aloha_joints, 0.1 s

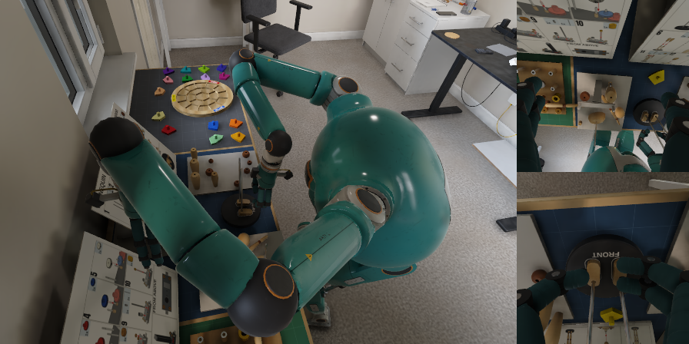R joints 130 34 -88 133 80 -78 19, 320 33 59, 22 7 -97, -34 94 0, 26, tips 0 -22 130, 12 21 131, -12 21 131. L joints 144 87 -89 93 -66 105 -31, 499 323 289, 0 0 -100, 36 -93 0, 126, tips 0 75 145, 12 -74 147, -12 -74 147. Torso joints 354. Base. Camera 258 621 822, 7 -68 -73, -99 -14 4
[2.512, 1.511, -1.561, 1.617, -1.156, 1.837, -0.537, 1.00, 0.000, 0.075, 0.145, 0.012, -0.074, 0.147, -0.012, -0.074, 0.147, 2.269, 0.596, -1.536, 2.314, 1.404, -1.361, 0.327, 0.21, 0.000, -0.022, 0.130, 0.012, 0.021, 0.131, -0.012, 0.021, 0.131, 0.354, 0.000, 0.000, 0.000]

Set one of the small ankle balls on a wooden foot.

[2.512, 1.511, -1.561, 1.617, -1.157, 1.837, -0.537, 1.00, 0.000, 0.075, 0.145, 0.012, -0.074, 0.147, -0.012, -0.074, 0.147, 2.273, 0.828, -1.512, 2.419, 1.432, -1.354, 0.169, 0.22, 0.000, -0.023, 0.130, 0.012, 0.022, 0.130, -0.012, 0.022, 0.131, 0.354, 0.000, 0.000, 0.000]
